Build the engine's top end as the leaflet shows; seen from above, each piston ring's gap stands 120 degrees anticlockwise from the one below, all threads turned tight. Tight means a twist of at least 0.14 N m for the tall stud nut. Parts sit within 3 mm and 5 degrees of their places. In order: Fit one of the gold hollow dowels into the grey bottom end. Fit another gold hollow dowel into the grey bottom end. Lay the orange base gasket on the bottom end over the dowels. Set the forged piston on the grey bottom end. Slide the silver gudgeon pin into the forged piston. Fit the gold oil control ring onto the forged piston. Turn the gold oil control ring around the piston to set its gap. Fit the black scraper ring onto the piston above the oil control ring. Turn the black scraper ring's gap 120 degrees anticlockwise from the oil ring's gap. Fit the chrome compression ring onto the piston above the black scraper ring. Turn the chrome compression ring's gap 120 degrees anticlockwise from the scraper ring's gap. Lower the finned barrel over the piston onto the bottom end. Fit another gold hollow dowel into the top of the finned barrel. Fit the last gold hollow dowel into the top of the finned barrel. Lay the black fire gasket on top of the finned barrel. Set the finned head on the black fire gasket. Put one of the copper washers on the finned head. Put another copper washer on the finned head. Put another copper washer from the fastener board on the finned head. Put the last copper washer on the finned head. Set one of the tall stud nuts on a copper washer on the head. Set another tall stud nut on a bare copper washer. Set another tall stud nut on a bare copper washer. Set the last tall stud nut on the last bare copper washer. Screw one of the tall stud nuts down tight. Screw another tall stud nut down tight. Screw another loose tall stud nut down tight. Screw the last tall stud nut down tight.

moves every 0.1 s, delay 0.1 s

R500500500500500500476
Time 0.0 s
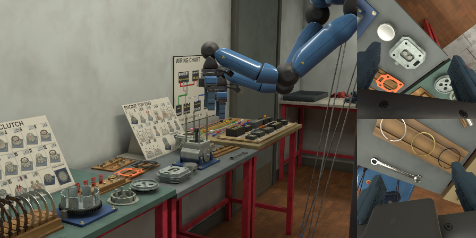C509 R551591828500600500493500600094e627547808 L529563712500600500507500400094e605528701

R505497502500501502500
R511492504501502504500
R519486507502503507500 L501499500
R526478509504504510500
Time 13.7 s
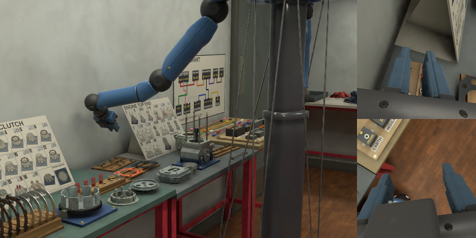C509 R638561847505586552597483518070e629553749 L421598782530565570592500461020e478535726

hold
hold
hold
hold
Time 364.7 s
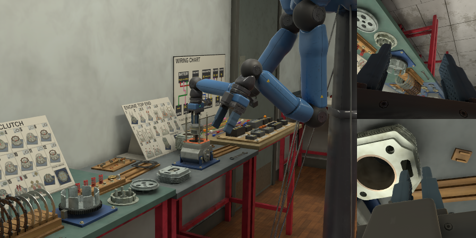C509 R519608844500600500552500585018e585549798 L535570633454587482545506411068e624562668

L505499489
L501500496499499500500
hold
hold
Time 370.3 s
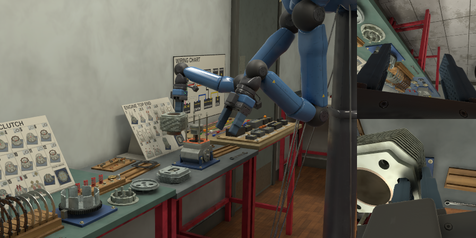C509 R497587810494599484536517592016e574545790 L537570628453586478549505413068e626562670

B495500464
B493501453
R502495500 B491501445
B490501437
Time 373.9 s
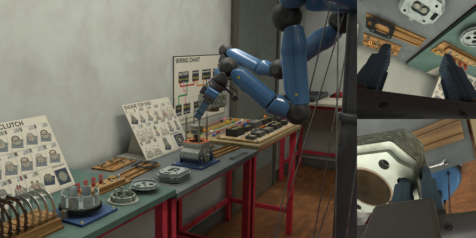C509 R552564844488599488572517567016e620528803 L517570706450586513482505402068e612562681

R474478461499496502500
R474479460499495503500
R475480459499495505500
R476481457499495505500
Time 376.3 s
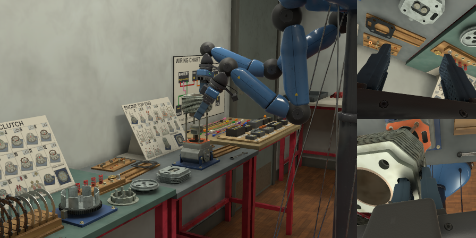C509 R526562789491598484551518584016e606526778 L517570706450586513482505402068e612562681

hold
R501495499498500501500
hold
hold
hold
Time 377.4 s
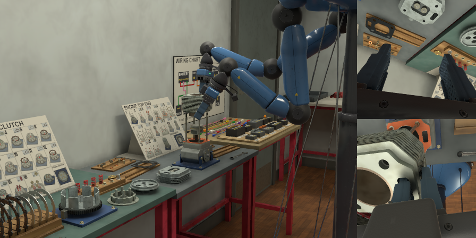C509 R526562789491598484551518584016e606526778 L517570706450586513482505402068e612562681

hold
R500497500
R501500500
R501501500498500502500
R501501500
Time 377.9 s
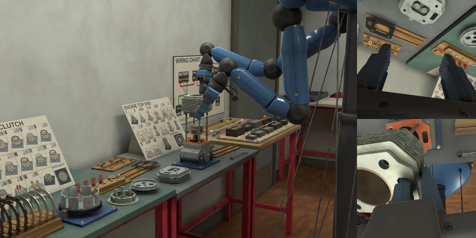C509 R526563789491598484551518584016e606526778 L517570706450586513482505402068e612562681

R501501500
R501502499
R501501499498500502500
R501501499
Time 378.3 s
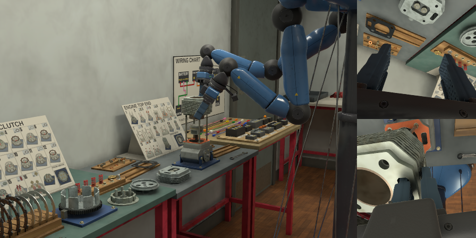C509 R526565789491598484550518584016e607527778 L517570706450586513482505402068e612562681

R501501500
R501501500
R501501499
R501501499
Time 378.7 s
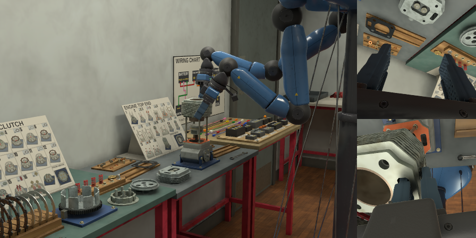C509 R526568789490598484550519584016e608528778 L517570706450586513482505402068e612562681

R501500499
R500500499
R500501499
R501501499
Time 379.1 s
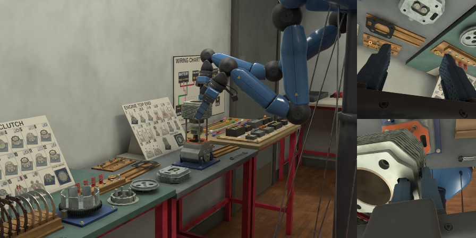C509 R526570789490598484550518584016e608528778 L517570706450586513482505402068e612562681

R501501499
R501501499
R501501499
R501501499
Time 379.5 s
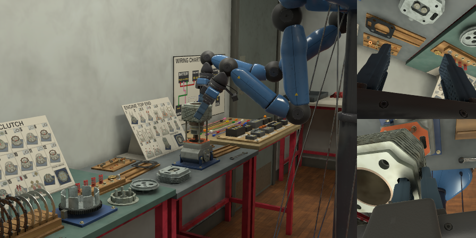C509 R526573789490598484550518584016e608529778 L517570706450586513482505402068e612562681

R501501499
R500501499
R500502500
R500503499
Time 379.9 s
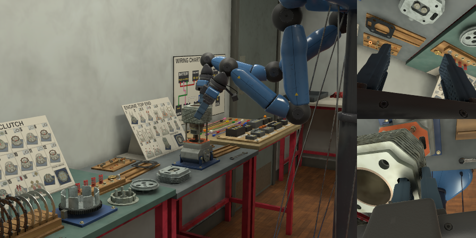C509 R526575789491598484550519584016e608529778 L517570706450586513482505402068e612562681

R500503499
R500501499
R501501499
R501501499
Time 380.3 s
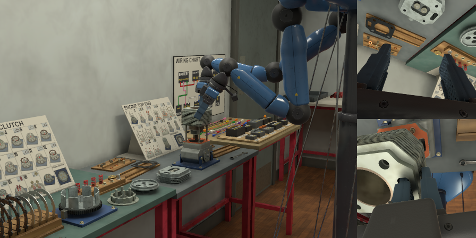C509 R526578789490598484550519584016e609530778 L517570706450586513482505402068e612562681

R501500499499500501500
hold
hold
R500500499
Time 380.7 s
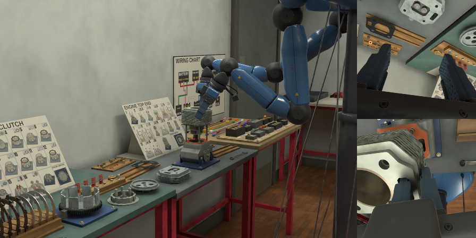C509 R527578789489598484551519584015e609530778 L517570706450586513482505402068e612562681

R500507499
R499515499500500500500
R499525499
R499534499500499500500
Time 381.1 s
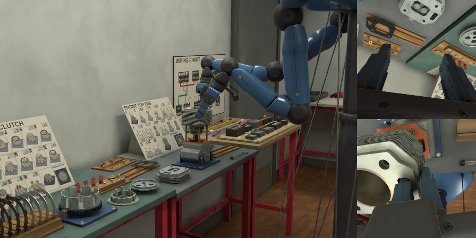C509 R527578789490598485551519584016e609529778 L518570706450585513482505402068e612562681

R499539499
R499544499499499498500
R493502504497500500500 L492504504
hold
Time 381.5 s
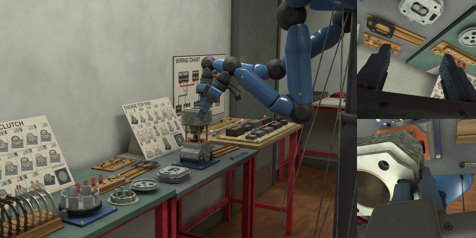C509 R526579789489598485550519584016e607527778 L520569705449585514482505402068e613561681

hold
hold
hold
R492501503500500503500
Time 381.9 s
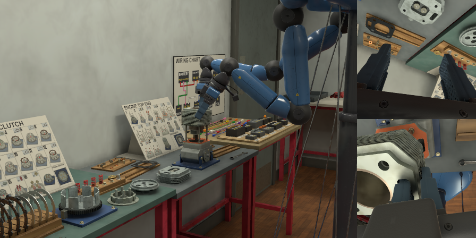C509 R526579789491598484550518584016e607528778 L518570705450586513482505402068e612562681

R492499503501500503500
R493497503502500503500
R493495503503500503500
hold
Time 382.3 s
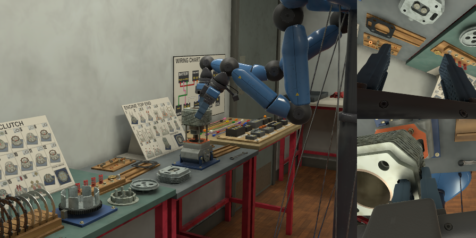C509 R526579789491599486550517585016e608528777 L518570706450586513482505402068e612562681

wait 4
L499501500
hold
R493495503
R493494502
R494493502
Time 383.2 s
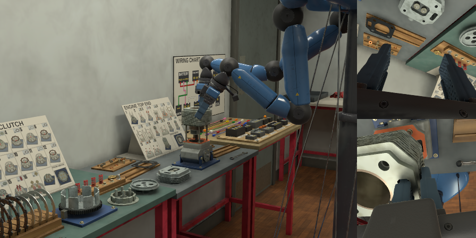C509 R526578789492599487550515585015e608528777 L518570706450586513482505402068e612562681

R494492502
R495491502
hold
hold
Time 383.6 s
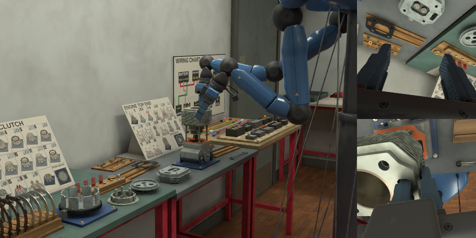C509 R526578789492599488550515585015e608529777 L517570706450586513482505402068e612562681

hold
R496491502
R497491501
R498491501
R499491500
hold
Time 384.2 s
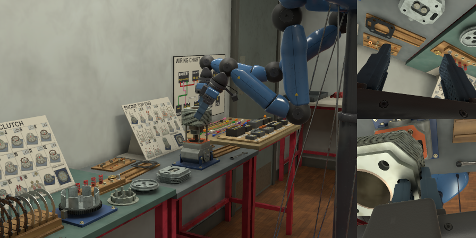C509 R526578789491599488550515585015e608530777 L517570706450586513482505402068e612562681

hold
R499493500499500503500
hold
hold
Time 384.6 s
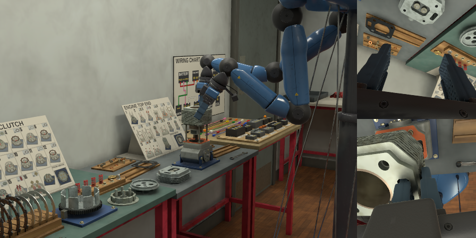C509 R526577789490599489550515585015e609530776 L517570706450586513482505402068e612562681

hold
R499497501
R499499500
R499500500
R499501500
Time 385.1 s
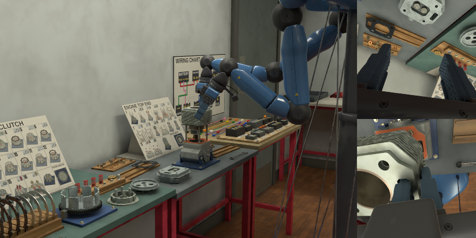C509 R526578789491599489550515585015e609530776 L517570706450586513482505402068e612562681

R499501500
R499500500
R499500500
R499500500
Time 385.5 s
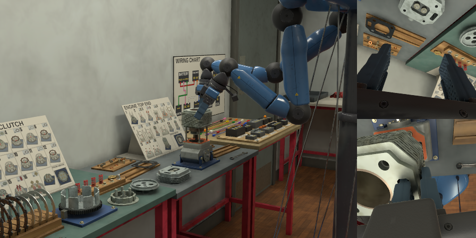C509 R526580789490599489550514585015e609530776 L517570706450586513482505402068e612562681

hold
R499496500
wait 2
R499497500
R499499500
